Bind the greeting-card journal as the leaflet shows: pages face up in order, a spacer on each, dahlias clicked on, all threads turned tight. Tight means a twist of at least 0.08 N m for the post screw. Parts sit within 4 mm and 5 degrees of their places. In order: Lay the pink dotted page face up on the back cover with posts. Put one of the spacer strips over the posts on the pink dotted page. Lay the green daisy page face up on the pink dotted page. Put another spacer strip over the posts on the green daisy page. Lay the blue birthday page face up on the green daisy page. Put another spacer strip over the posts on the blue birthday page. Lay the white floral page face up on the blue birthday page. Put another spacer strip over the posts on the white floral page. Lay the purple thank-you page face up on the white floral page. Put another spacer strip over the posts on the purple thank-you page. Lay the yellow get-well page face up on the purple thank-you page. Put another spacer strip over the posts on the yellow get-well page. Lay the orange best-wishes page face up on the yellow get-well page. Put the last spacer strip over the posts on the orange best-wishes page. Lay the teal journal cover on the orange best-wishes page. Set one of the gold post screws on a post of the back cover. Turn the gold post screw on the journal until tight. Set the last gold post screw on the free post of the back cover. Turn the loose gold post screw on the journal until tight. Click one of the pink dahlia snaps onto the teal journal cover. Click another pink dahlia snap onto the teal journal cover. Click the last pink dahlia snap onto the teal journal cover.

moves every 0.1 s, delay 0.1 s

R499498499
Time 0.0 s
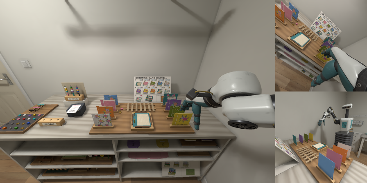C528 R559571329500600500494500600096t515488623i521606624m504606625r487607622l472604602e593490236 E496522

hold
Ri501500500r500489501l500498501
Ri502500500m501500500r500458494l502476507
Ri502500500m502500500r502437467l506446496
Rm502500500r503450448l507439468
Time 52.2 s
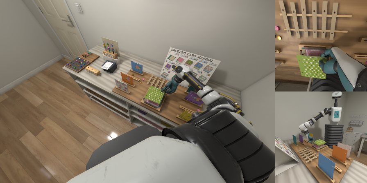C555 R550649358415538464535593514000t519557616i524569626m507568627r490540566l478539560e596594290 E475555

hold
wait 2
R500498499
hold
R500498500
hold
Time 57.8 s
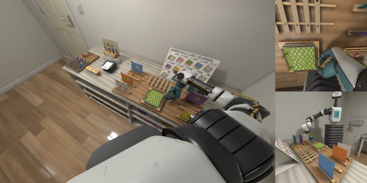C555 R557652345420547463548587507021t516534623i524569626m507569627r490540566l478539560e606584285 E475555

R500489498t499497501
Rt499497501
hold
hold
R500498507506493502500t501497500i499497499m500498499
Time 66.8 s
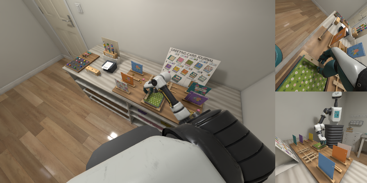C555 R525658360511599495413512547013t514532624i524561624m506560625r490543556l478541551e569620280 E475555

hold
R498498499500499500500
R498498498
R498499500
R500500501
R500502501
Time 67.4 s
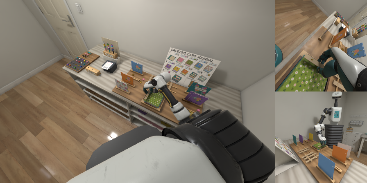C555 R525659360511599495412512547013t514532624i524561624m506560624r490543556l478541551e569620280 E475555

R500505499t502516495i499494498
R499508498
R500509498
hold
hold
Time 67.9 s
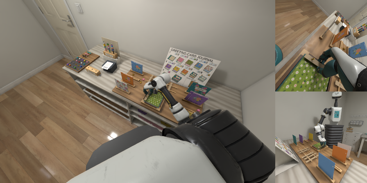C555 R525662360511599495412512546013t515533624i523561625m506560624r490543556l478541551e568620279 E475555

R499499500
hold
hold
Rt500508498i499496499m500497499
Rt500501500i500500501m500499500
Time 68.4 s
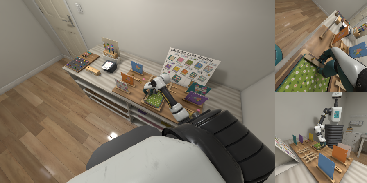C555 R525662360511599495412512546013t515533624i523561625m506560624r490543556l478541551e568620279 E475555

Rt500498500i500502500m500502500
Rt500496500i500504500m500504500
Rt500496500i500505500m500504500
Ri500503500m500503500r500500501
Rt500498500
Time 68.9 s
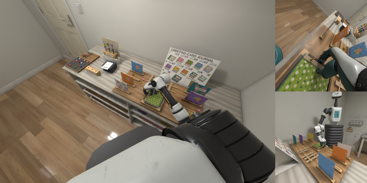C555 R525662360511599495412512546022t515528624i523565625m506565625r490543556l478541551e568620279 E475555

hold
hold
hold
R499492499i501501500
R499481499
R499469504501504501500m500501500r500499502l500499502
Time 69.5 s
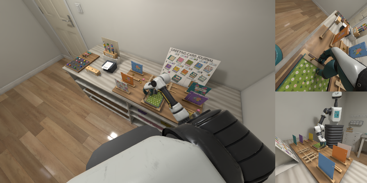C555 R525662360511599495412512546024t515527624i524566625m506566625r490543557l478541551e568620279 E475555

R498464512502510502500l501498505
R497464526504521506500m500501500r500498506l500499504
R495467541507533510500i499501500m500501500
R495472552510541514500r500500504l500500502
R494476558511545517500r500500502
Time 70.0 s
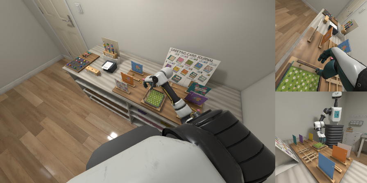C555 R524647369503600498426503567025t515527624i524567625m506567625r490540562l478540555e570618284 E475555

R495480559512545520500r500500502
R496483558512545521500r500500502l500500502
R496485557513544522500r500500502
R495486557513543523500
R493489555512540524500l501500501
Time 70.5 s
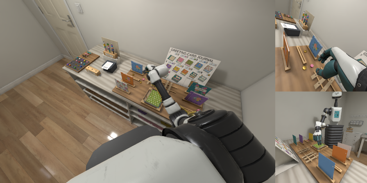C555 R522637398478595524493474596026t515527624i523567625m506567625r490541565l478540558e555621289 E475555

R491492552511537524500
R488496545510532522500
R486501537508527519500
R487504527506520515500l500499501
R491503514503511508500
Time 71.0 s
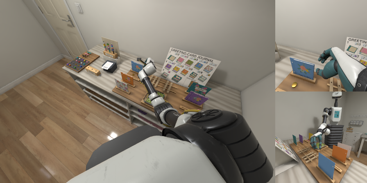C555 R518634423468578554556469577026t515527624i523567625m506567625r490541566l479540559e536617299 E475555

hold
hold
hold
hold
R499499499
